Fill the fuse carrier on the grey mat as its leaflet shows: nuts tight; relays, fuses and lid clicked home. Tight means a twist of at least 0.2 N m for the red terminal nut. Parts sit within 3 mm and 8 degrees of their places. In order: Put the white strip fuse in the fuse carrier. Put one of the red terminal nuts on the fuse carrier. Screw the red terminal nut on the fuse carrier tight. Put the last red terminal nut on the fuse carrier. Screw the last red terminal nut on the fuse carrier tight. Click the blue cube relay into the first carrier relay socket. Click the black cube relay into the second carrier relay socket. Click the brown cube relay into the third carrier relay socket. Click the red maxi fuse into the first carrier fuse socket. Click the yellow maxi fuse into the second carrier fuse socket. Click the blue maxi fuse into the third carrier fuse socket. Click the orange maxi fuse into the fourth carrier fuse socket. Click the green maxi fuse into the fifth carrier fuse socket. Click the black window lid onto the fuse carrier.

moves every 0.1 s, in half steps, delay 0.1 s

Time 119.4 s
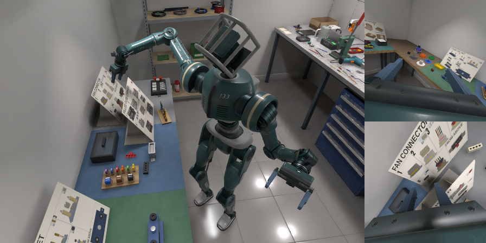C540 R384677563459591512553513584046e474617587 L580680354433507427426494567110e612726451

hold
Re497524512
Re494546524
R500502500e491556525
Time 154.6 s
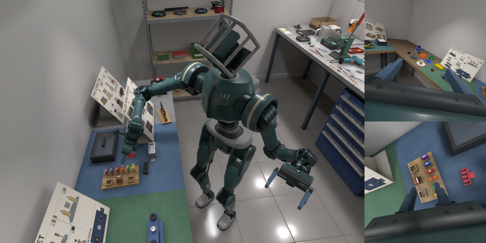C540 R410728436458589484496516599046e433678521 L580680354433507426426494567110e612726451

R466554448518484508500
R478542471511490505500
R488524488
hold
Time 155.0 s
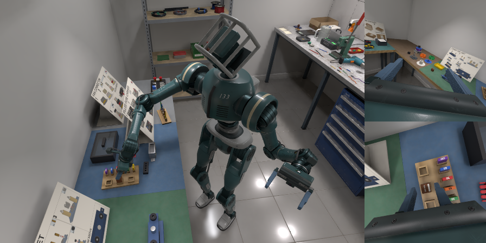C540 R404739424454588492483501599046e437680503 L580680354433507427426494567110e612726451

R499502502
hold
hold
hold
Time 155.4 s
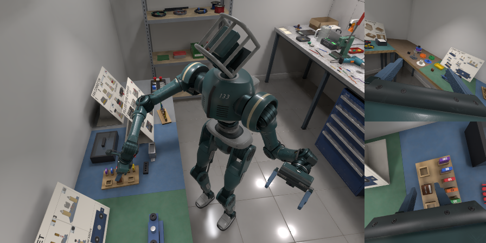C540 R403740424453588492483500599046e438681502 L580680354433507427426494567110e612726451

R500516500
R500532500
R500538500501500498500
R499532502
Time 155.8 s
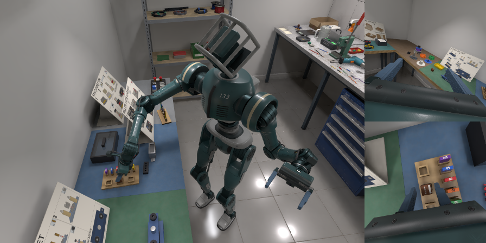C540 R403744424453588492483500599046e439682502 L580680354433507427426494567110e612726451

R499518502
R500508500
hold
R500500500500500500473
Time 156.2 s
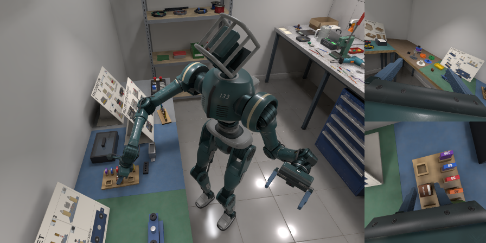C540 R403748424454588492483500599046e440684501 L580680354433507427426494567110e612726451

hold
hold
hold
hold
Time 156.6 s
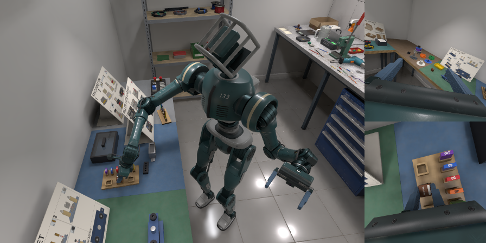C540 R403748424454588492483500599028e440684501 L580680354433507427426494567110e612726451

hold
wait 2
R501478503
R505454509
R512434532495508498500
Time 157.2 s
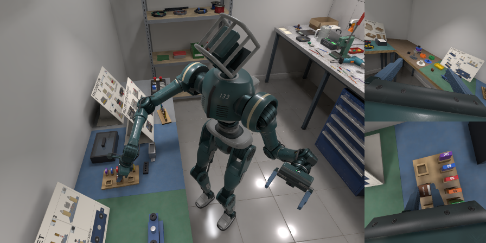C540 R403745424454588492483500599027e439683502 L580680354433507427426494567110e612726451

R521428555490514493500
R528422578485520489500
R533418593483522488500
R536418601482524487500
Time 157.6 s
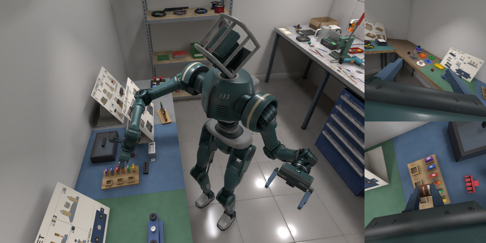C540 R408729437457590489494509599027e434679515 L580680354433507427426494567110e612726451

R538420602482526486500
R539424605485526485500e500464607
R537426609487526485500e508460609
R536432615487528485500e520462612
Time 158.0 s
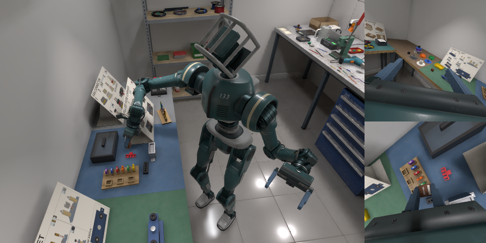C540 R416713459463592485513521597027e432673539 L580680354433507427426494567110e612726451

R536442619489528484500e531458612
R535450623494528484500
R531454626498530486500
R530462629499530487500
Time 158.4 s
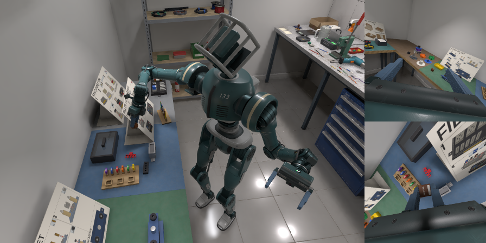C540 R423700484469594485534525590027e438664563 L580680354433507427426494567110e612726451

R530470634501530487500
R528478638504530486500
R526484639506530487500
R524488638507530490500e628448581
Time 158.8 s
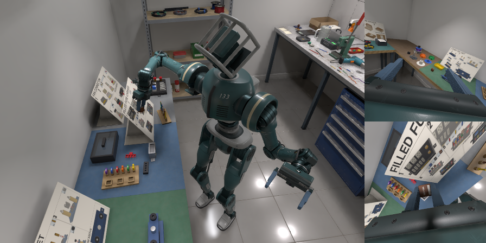C540 R429695512475597493555520581027e456652586 L580680354433507427426494567110e612726451

R523492640510530491500e627460563
R520498641512530492500e626468547
R520502641514530493500e620470532
R519504640513528495500e616476521
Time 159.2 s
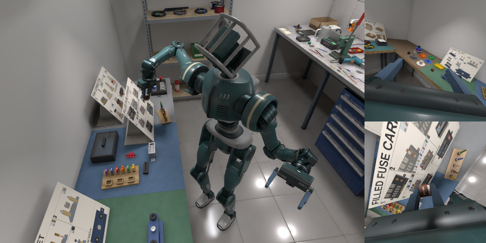C540 R434693541481598504572511568027e483642600 L580680354433507427426494567110e612726451

R516506641515528496500e603478511
R511510641514528498500e587482502
R510512640514526498500e573486498
R508514639514524498500e561488496
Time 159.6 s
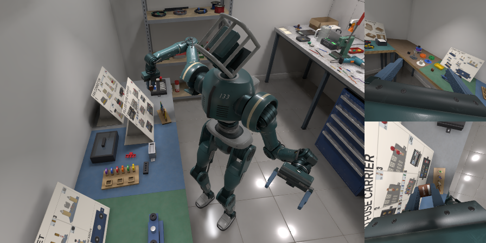C540 R437695571486597517585503553027e506638603 L580680354433507427426494567110e612726451

R503516640515524500500e544492495
R499520640515522500500e528498497
R493524637514520502500
R489526637514520504500
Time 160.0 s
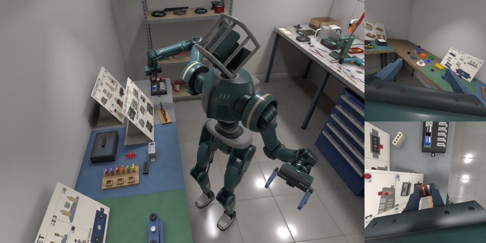C540 R438699600490595528592498538027e516637602 L580680354433507427426494567110e612726451

R485528636512518503500
R480534633512516503500e473520507
R475538629512514503500e463530510
R470544627509512504500
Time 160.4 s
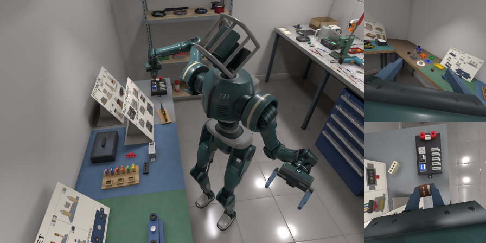C540 R436705628493593537597498526027e514639603 L580680354433507427426494567110e612726451

R469550624509512504500
R467558619509512504500
R468568611509510504500
R472578593509508504500e427560496 Le500500500
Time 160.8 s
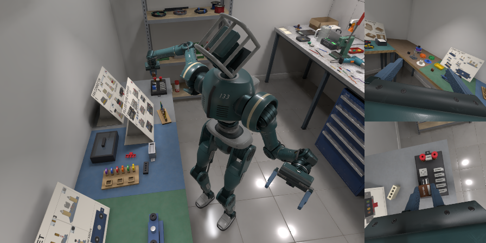C540 R430717654494590542599498517027e503646604 L580680354432507427426494567110e612726451

R476582573507506503500e432564491 Le500500500
R482570545505504502500
R486552522
R489528506
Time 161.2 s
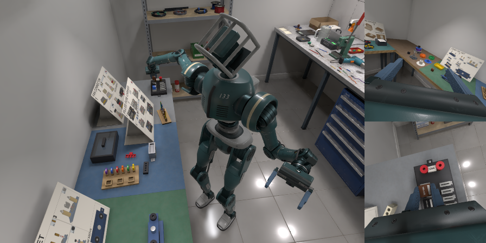C540 R427733668495588546599499512027e489658603 L580680355432507427426494567110e612726451

R494508499
hold
hold
hold
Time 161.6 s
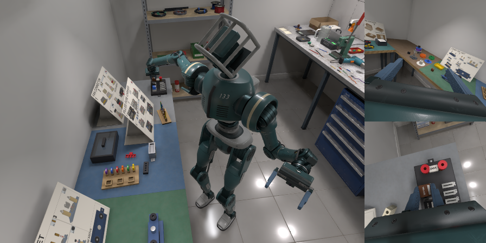C540 R426735669495588546599500513027e487660602 L580680354433507427426494567110e612726451

hold
R498500499
hold
R498500499
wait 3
R500502500
R500506500
R500510500
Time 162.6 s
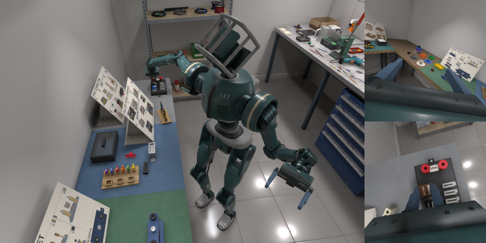C540 R426735669494588546599500512027e486660602 L580680354433507427426494567110e612726451

R501510498
R500510500
R502510501
R500510500
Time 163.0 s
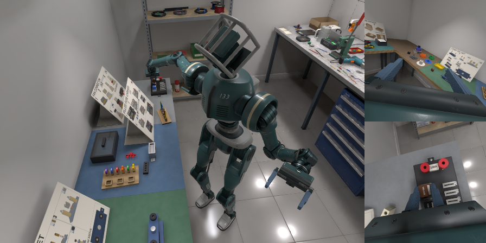C540 R426737668494588546599500513027e486661602 L580680354433507427426494567110e612726451

R500510500
R500510500
R500512500
R500512500
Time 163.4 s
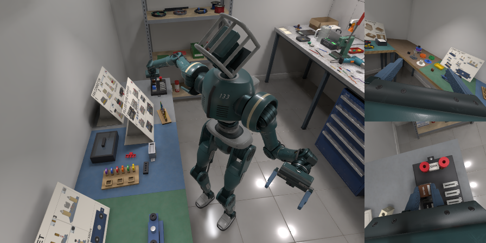C540 R426740669495588546599500513027e485663602 L580680354433507427426494567110e612726451

R500512500
R500514500
R500518500
R500520500
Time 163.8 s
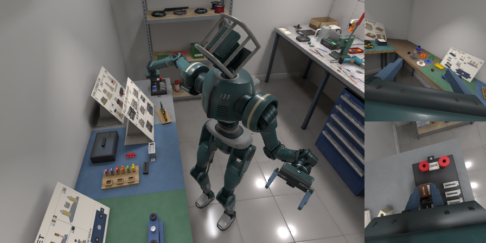C540 R426741668494588547599500513027e485663601 L580681354433507427426494567110e612726451

R500524500
R500528500
R500530500
R500534500
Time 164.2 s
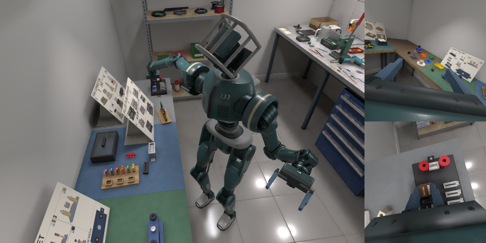C540 R426741668494587548599500513027e484664601 L581681354433507427426494567110e612726451

R500534500
R500536500
R496508505498500499500
R497508501
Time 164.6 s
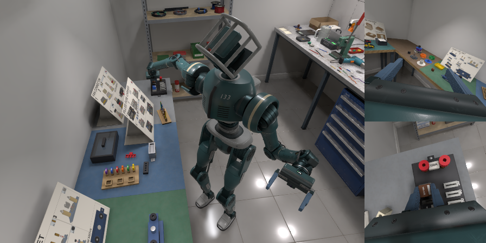C540 R426742668494587548599500512027e483665601 L581681353433507427426494567110e612726451

hold
hold
hold
hold
R499502502500500500500
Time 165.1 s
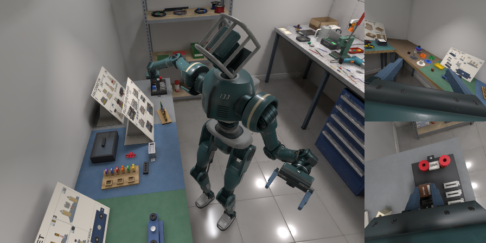C540 R426742669495588548599499512027e484664601 L580680354433507427426494567110e612726451

hold
hold
hold
R500500500
hold
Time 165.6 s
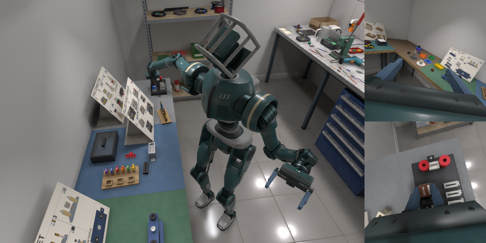C540 R426742669495588548599499512027e484664601 L580680354433507427426494567110e612726451

hold
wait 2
R500500500500500500510
R500500500500500500509
hold
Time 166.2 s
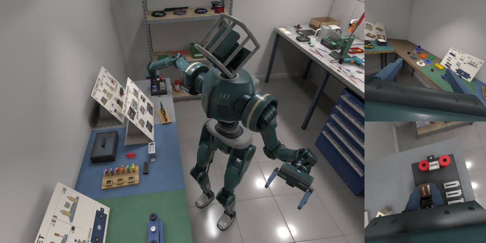C540 R426742669495588548599499512029e484663601 L580680354433507427426494567110e612726451

hold
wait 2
R500482500497500501500
R500460496
R497432483497498503500
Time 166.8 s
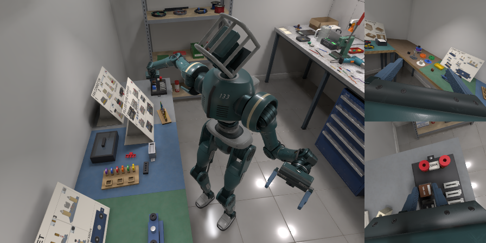C540 R426741669495588547599499512036e484663601 L580680354433507427426494567110e612726451

R488410468495496502510
R480398447491494500500e534446507
R472400426488492501500e532458506
R469404414486492502500
